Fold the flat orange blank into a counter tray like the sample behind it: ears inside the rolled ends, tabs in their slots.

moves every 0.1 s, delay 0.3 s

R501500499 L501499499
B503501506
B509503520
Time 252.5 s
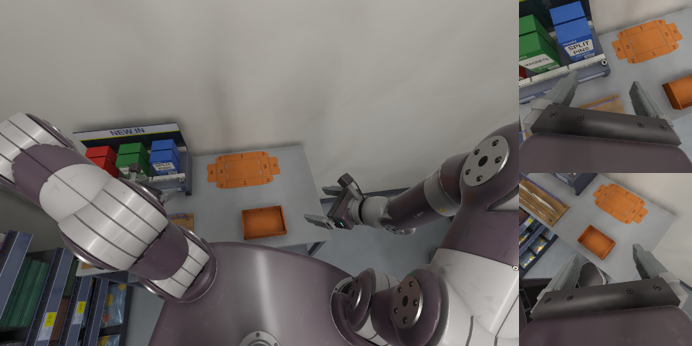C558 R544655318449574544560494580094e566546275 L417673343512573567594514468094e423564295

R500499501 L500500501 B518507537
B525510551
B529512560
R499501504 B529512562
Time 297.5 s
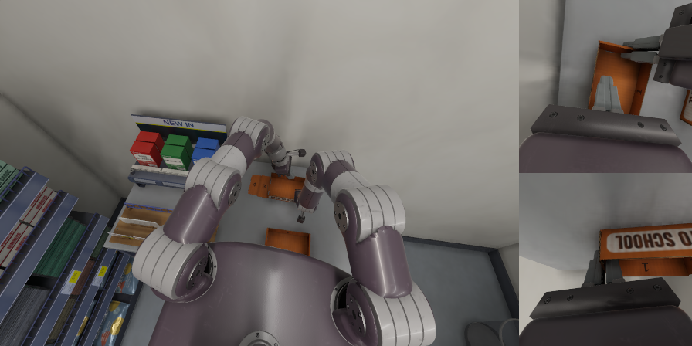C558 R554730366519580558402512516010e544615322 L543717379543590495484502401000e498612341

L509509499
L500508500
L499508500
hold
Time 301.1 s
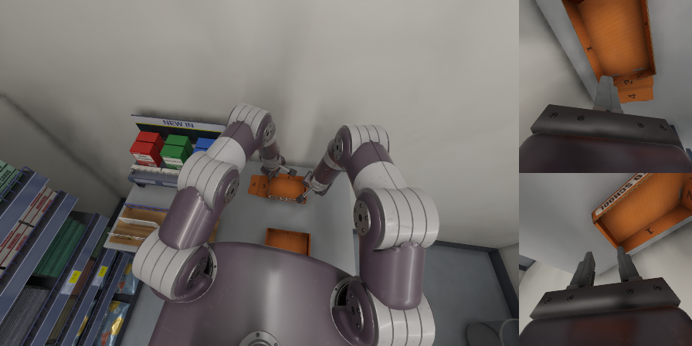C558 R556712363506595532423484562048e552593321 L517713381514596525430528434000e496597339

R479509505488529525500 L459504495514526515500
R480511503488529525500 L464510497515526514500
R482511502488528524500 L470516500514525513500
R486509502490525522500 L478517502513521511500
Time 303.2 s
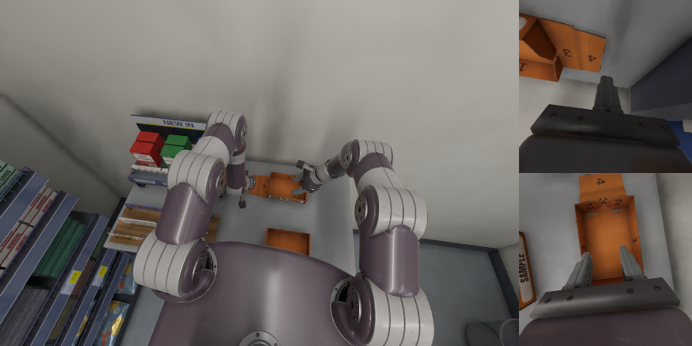C558 R540721368450585515517493598050e564611325 L487721379510580559401500515000e482606344

R500515500
R500511499
R500507499
R500506498 L500501499500500501500
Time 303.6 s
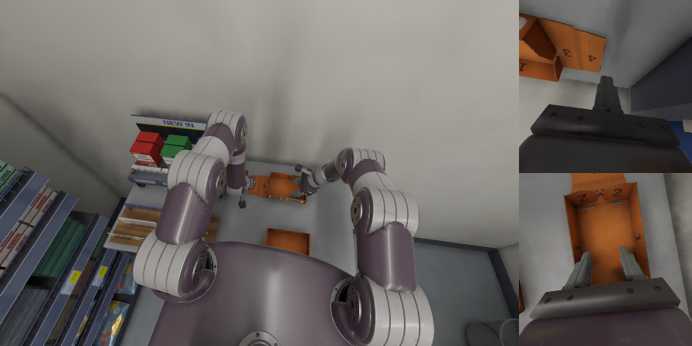C559 R539729368450585515518494598050e564619325 L487721379510580559401500515000e482606344

R500505499 L499510501501502503500
R500505499 L498517503501503505500
R500506499 L498512502501502504500
R500508499
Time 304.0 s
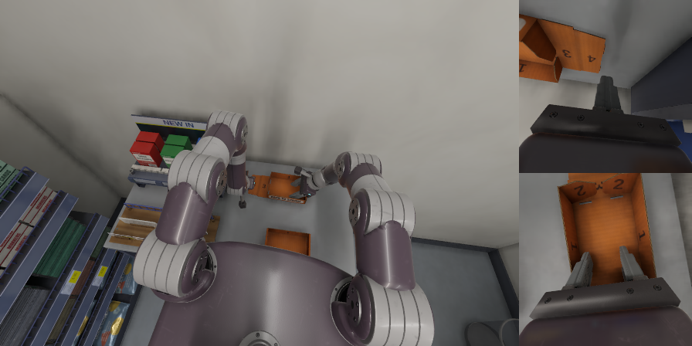C558 R539732368450585515518493598051e564622325 L487723380509580560401498517000e482608344

L500500500
hold
hold
hold
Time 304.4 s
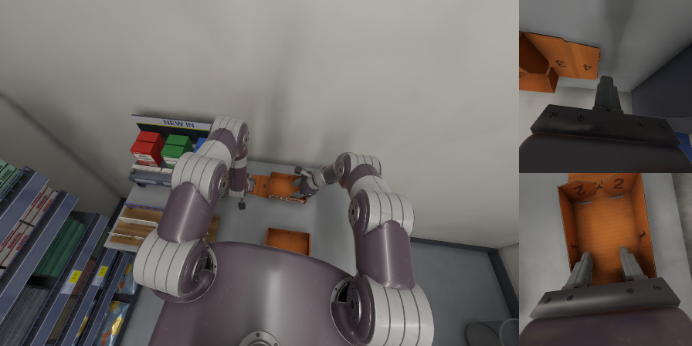C558 R540732369450585514518494598051e564623326 L487726381507580560402495518000e483612345

hold
hold
L501499500
L501499501
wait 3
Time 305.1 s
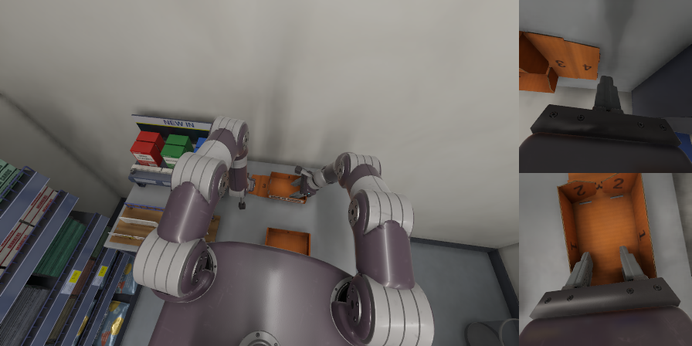C558 R540732369449585514518495598051e564623326 L487726381507580560402495518000e483611345

L501505500500500501500
L502510500500500502500
L501510500
L500507499
L501506499
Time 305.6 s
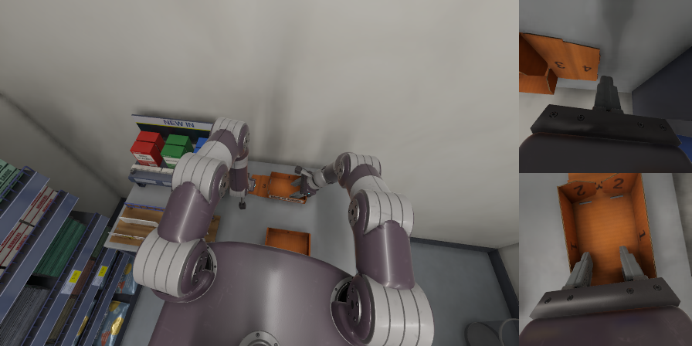C558 R540732369449585514518495598051e564623326 L487728382506580560402493518000e484614345

L502505499
L503502499
L504500499
L504500499
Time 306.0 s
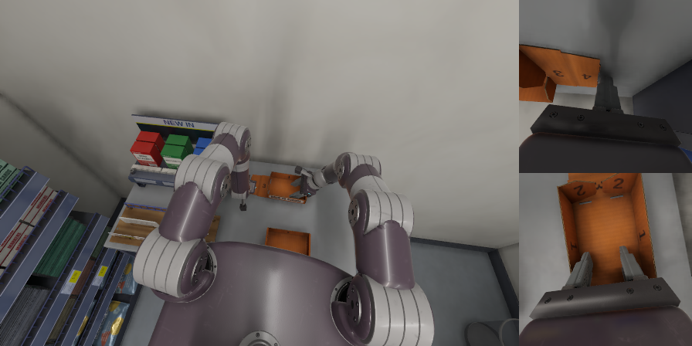C558 R540732369449585514518495598051e564623326 L487731381506580560402493518000e484617344

L504500499
L503500499
L503500500
L503498500
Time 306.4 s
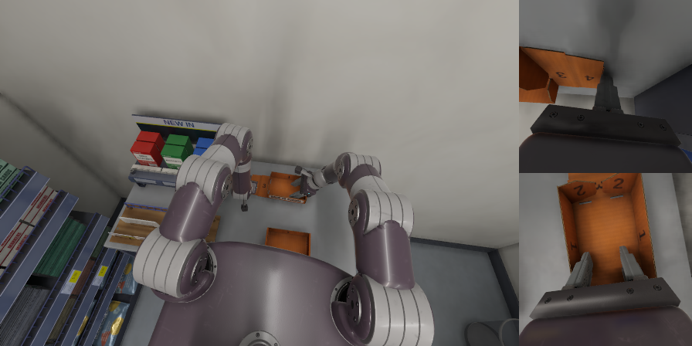C558 R540732369449585514518495598051e565623326 L489731381506580560402493518000e485617344

L503496500
L503494500500501499500
L503493500499501497500
L503493499498500492500
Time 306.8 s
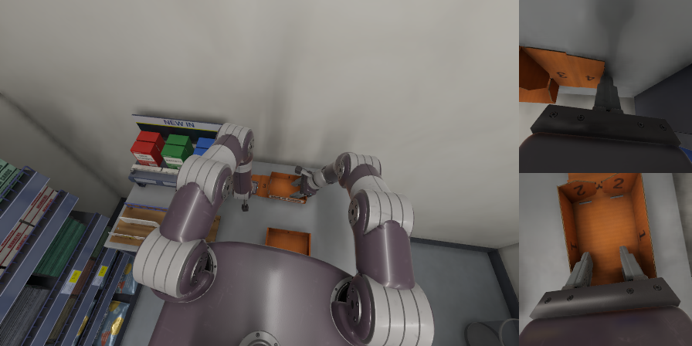C558 R540732369450585514518495598051e565623326 L489731381505580560402493518000e486617344

L504493499498500488500
L504493499498500485500
L505493499497500484500
L506493499496500484500
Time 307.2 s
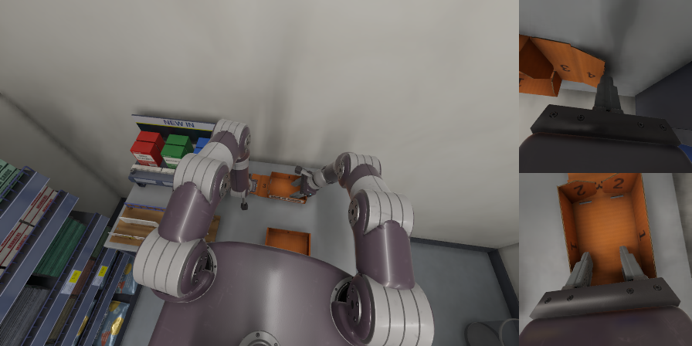C558 R540732369450585514518495598051e565623326 L490728381513580558402503518000e482613345

L507494498497500484500
L508495498498500486500
L509496497498500488500
L510497496498501491500
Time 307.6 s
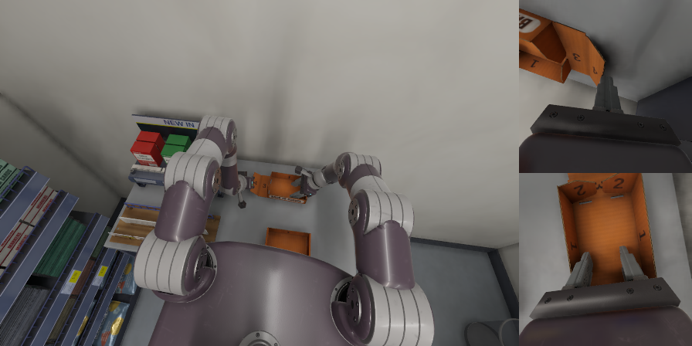C558 R540732369450585514518495598051e565623326 L492725381532577555405527518000e473612347

L511497495499501494500
L512493495
L513489495500500499516
L512489495
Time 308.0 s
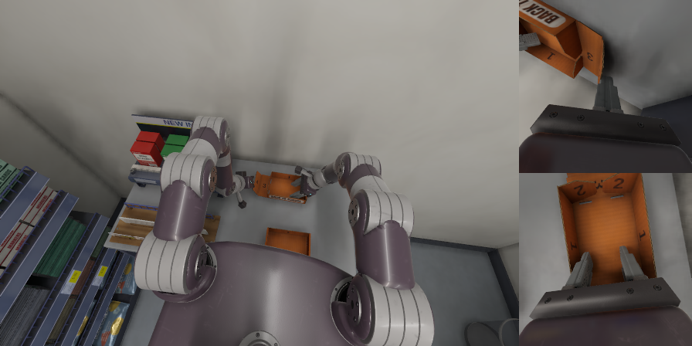C558 R540732369450585514518495598051e565623326 L495724380542574553409539517000e470613347

L512490495500500500530
L513493496500500502500
L515497496500501504540
L516500496501501506500
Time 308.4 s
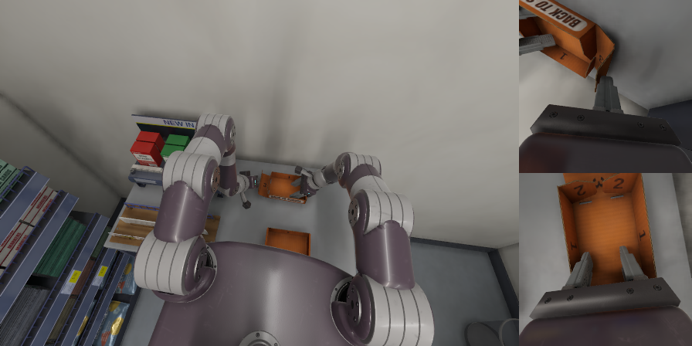C558 R540732369450585514518495598051e564623326 L500719377543573553410540517000e476609346

L515501497502500508500
L509501498
L503501499
hold
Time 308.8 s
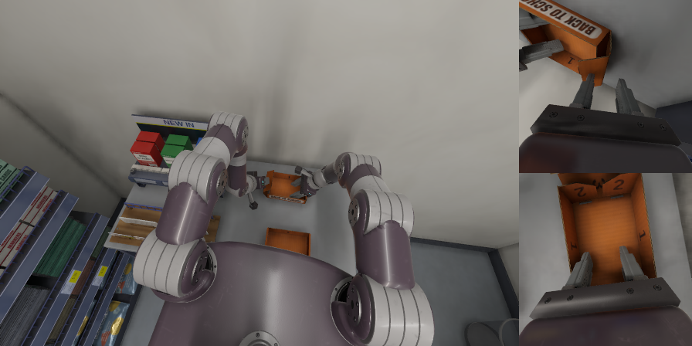C558 R540732369450585514518495598051e564623326 L506719376538575554408534518040e482607345

hold
hold
hold
L506502500500500503500
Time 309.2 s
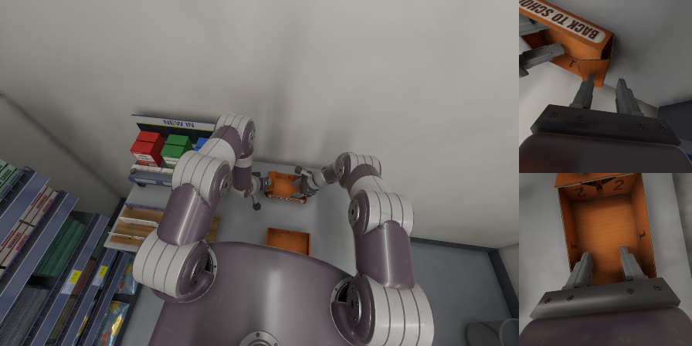C558 R540732369450585514518495598051e564623326 L507719376536576555407531518040e487607343

L511504499500500505491
L514505499501501505500
L513506498501500505497
L509508499502500509500
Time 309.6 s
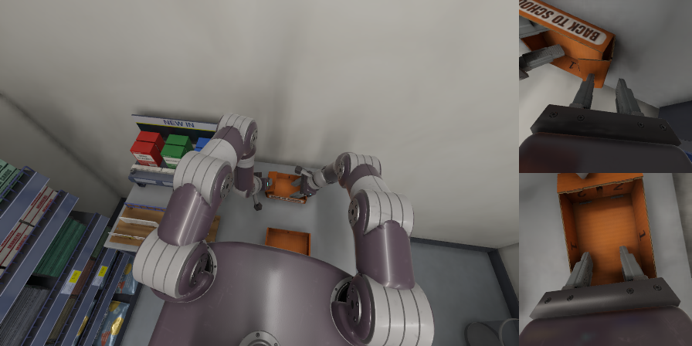C558 R540732369450585514518495598051e564623326 L510720376533577555406528518031e490607342

L505510499503500512497
R499506499 L503511499503500514500
R499505499 L501511500503500516500
R499504499 L498512500502500516500
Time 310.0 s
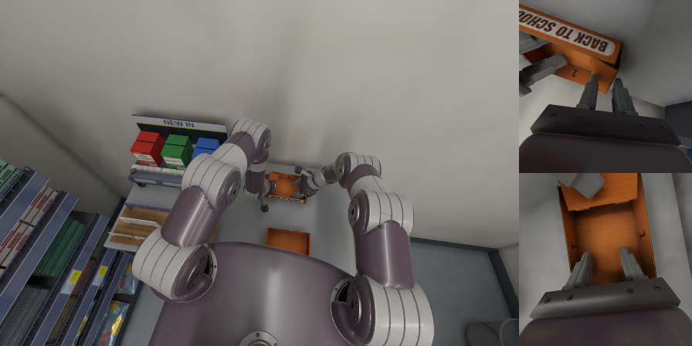C558 R540732369449585514518495598051e564623326 L514723375524579557403516519025e498609339

L496511500502500514494
L495507500502500510500
L495504499502500506490
L496502499501500504480
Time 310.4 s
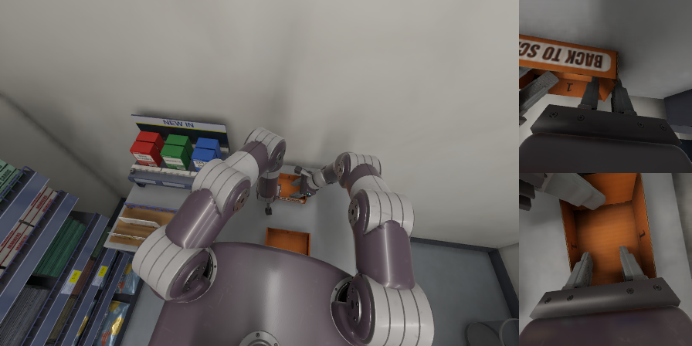C558 R539732369450585514519494598051e564623326 L513728375508580559402495519020e504612335

L498501500
L499501500500500502500
R498503499
R498496499
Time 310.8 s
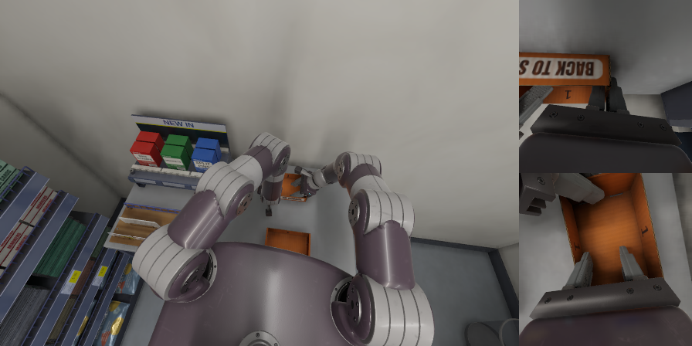C558 R540732369450585514518494598050e564623326 L512729375501579561403487519010e507615333

R498486500501501500475
R497471504501501499500
R495462508500500499460
R488469519499500498475
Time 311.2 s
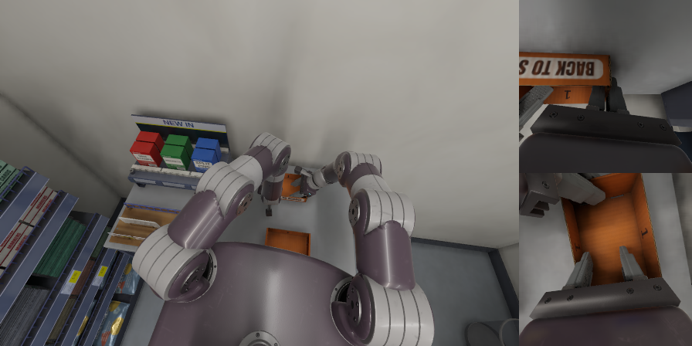C558 R539729368450585515518494598047e564620325 L512729375501580561403487519010e507615333

R479482529498500497500
R468494528497500498500
R461502521498500498500 L498501500
R459508514
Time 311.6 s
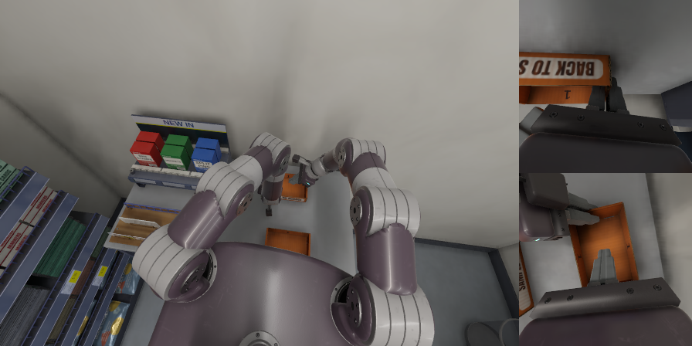C558 R534717377453587514519494598000e559611328 L512729375501580561403487519010e507615333

R463511510500500500500
R477511505500500500500
R492510501
R499509499
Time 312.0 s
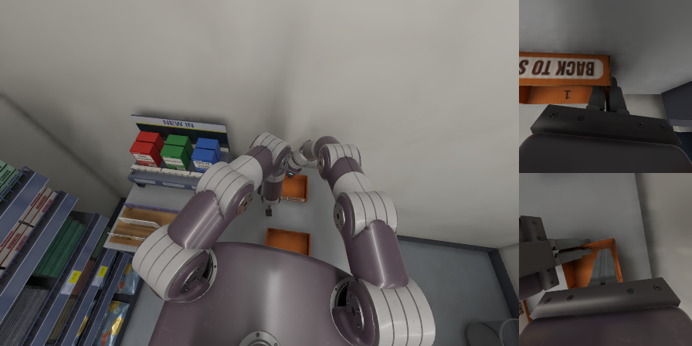C558 R519720383454588512518497598000e550617328 L512729375501580561403487519010e508615332

R501507500
R501505499
hold
hold
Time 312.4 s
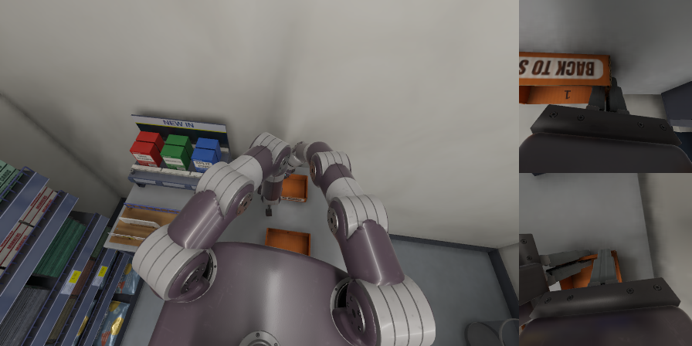C558 R515723385454588511518497598000e547624328 L512729375501580561403487519010e508615333

R500508499 L498501499500500501507
R500510499
R500512499
R500513499 L498501499500499501515
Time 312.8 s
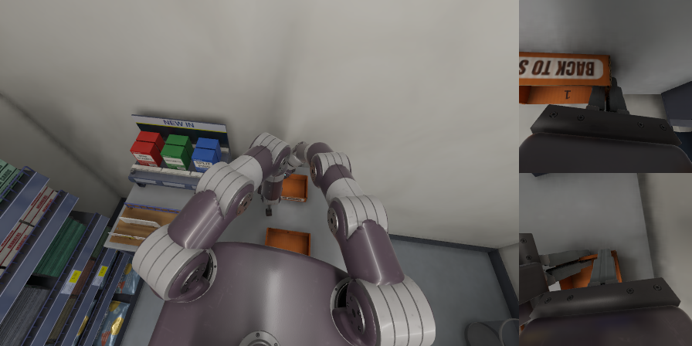C558 R516723385453588512518497598000e547625329 L512729376501580561403487519010e507615334

R500513499
R500512499
hold
hold
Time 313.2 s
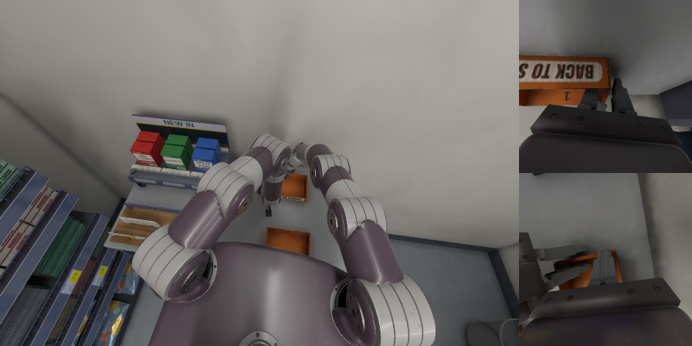C558 R516724386453587512518497598000e547627329 L512730376500579561403485518026e508616334

hold
R500513499
hold
L499501503
hold
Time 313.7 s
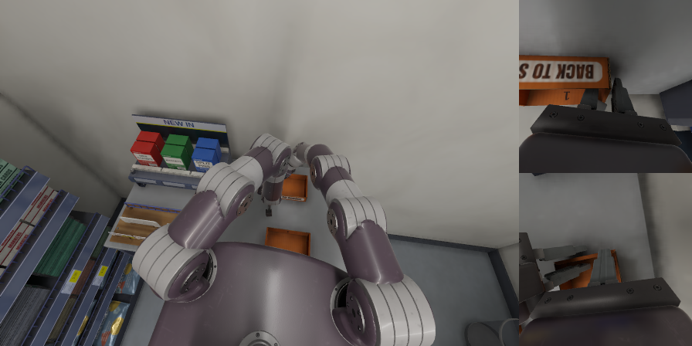C558 R516724386453587512518497598000e547628329 L512730376500579561403485518026e508616334

hold
L500501502
hold
R501511499 L500500501
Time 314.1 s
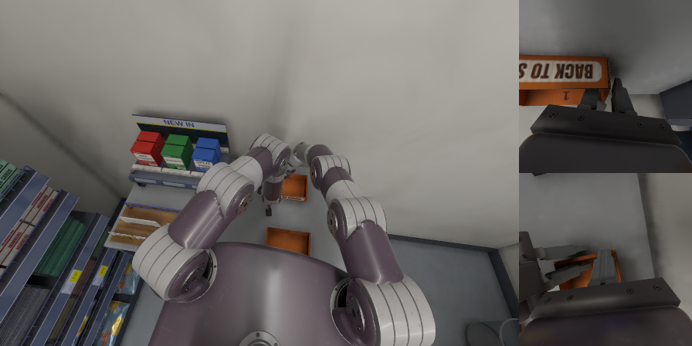C558 R516724386453587512518497598000e547628329 L512730376500579561403485518026e508616334

R503503498 L499494500
R506493497 L499487498
R514482494500501498500 L498481495
R522473490500501499528 L498475491500500500506
R529475485497503500500 L497474489
R533481483495505500539 L496475490500500500515
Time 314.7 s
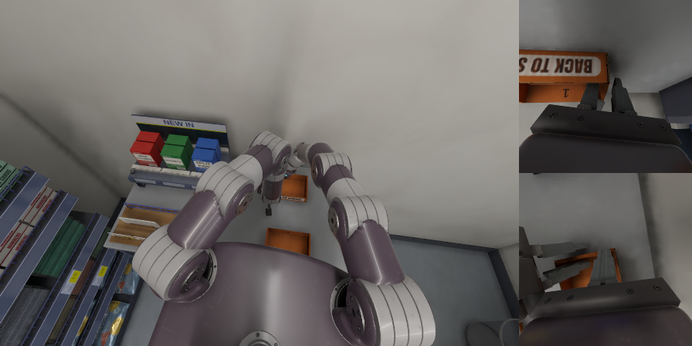C559 R517723384454588511518497598000e548624328 L512727374500580561403486518026e508613332

R534485482493507499500 L494477491499501501500
R533487481491509500515 L492478491499501501510
R532488479490511500500 L490478490498500502500
R531487478490512500500 L488479490498499502509
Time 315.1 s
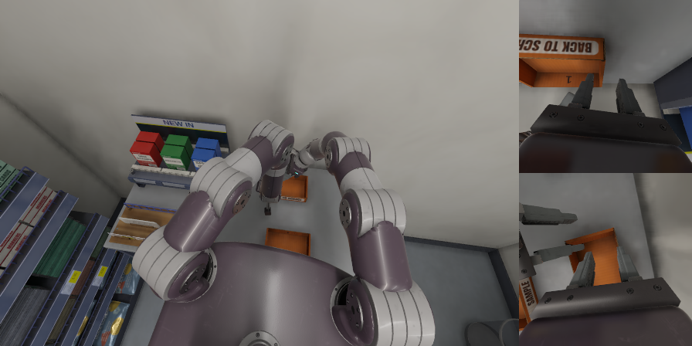C558 R530713379455589510524501597051e556607328 L510715371500580560403486519042e507599331

R530486476491511501500 L485480491498498502500
R529486475492509501500 L482482492498497502505
R528487476494508501500 L480484494497496502500
R526488477495508501500 L480486495498496502500
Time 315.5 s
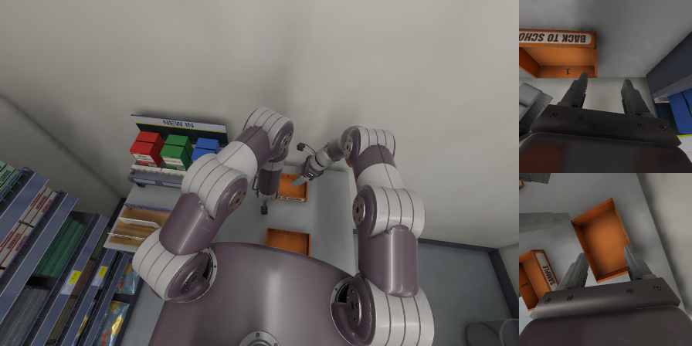C559 R544708370456589506540514591066e565599326 L505706366498581558403484519061e505589329

R521490480496506500500 L483489497499496501500
R516492485496505500500 L488491498
R508496491 L493495498
R502498496 L497498499500499500500
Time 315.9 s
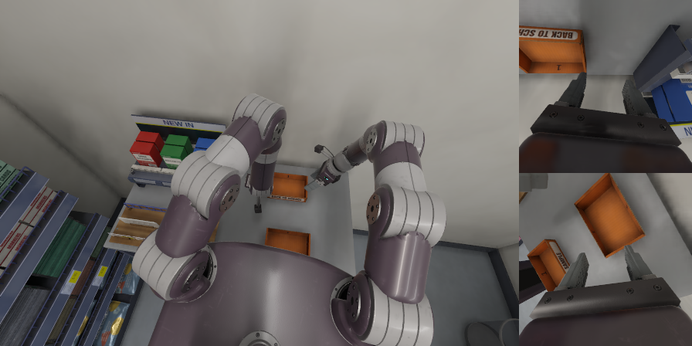C558 R556703361455589504550522584066e573591322 L497699364493583555403482515066e500582330

hold
hold
hold
hold
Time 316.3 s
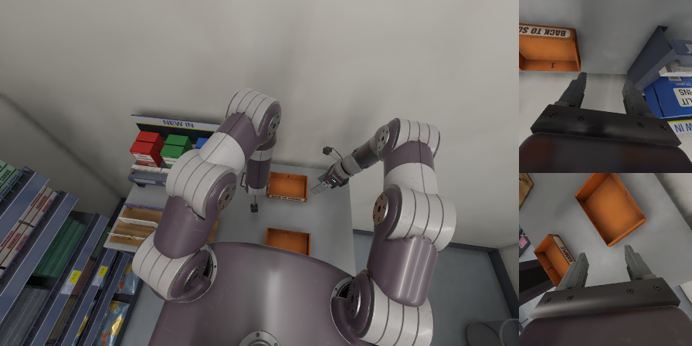C558 R559701358455589503553524581066e575590321 L495698364492583555402482513066e499581330

L499499498
L499499497
hold
hold
hold
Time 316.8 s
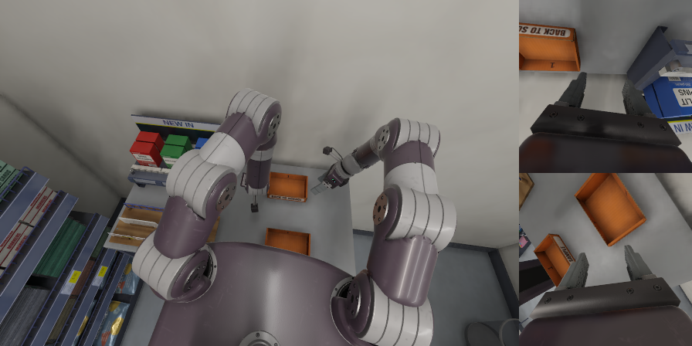C558 R559701358455589503553524581066e575590321 L495698364492583555402482513066e499581330

hold
hold
hold
hold
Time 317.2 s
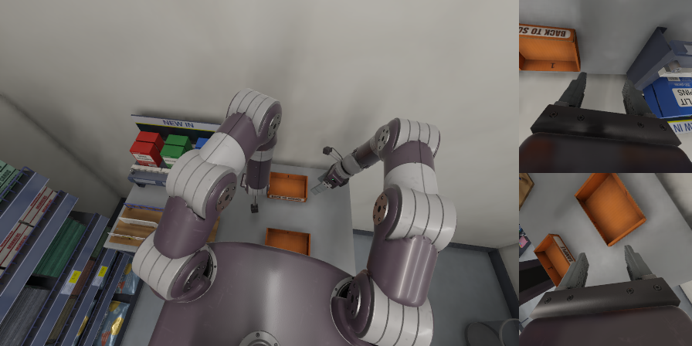C558 R559701358455589503553524581066e575590321 L495698363492583555402482513066e499581330

hold
hold
hold
hold
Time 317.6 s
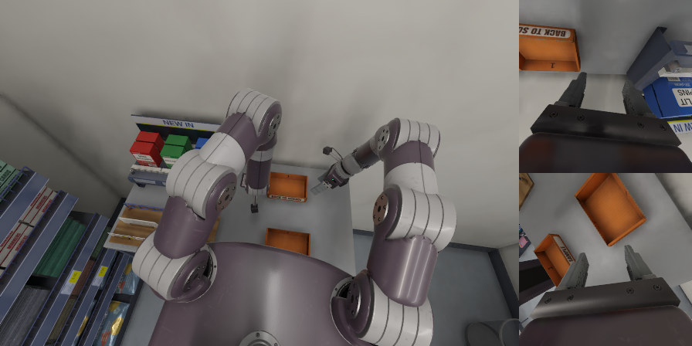C558 R559701358455589503553524581066e575590321 L495698363492583555402482513066e499581330

done
